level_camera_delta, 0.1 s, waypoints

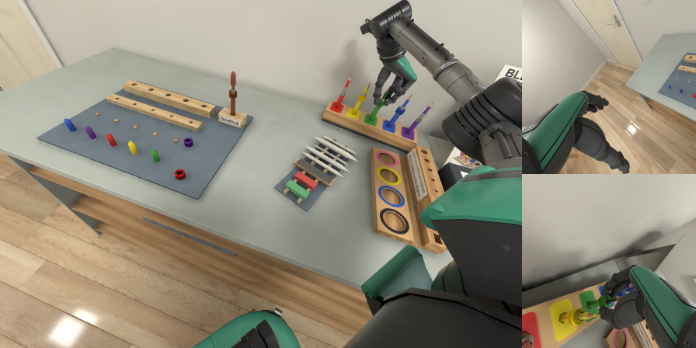R 414 292 588, 2 99 -12, 98 1 20, 17, tips 15 31 124, 24 62 125, 5 62 125, -10 43 56, -22 41 51. L -452 -79 96, 0 100 0, 76 0 -65, 96, tips 15 12 123, 21 -106 124, 4 -106 125, -13 -107 122, -28 -104 102. Base. Head -32 39. Camera 1211, 9 76 65, 99 -12 0

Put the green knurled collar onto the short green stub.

R500500499500475500501t500499500i500501500m500501500r500499500l500500500 L500500500500501500500 B500500500 E500495
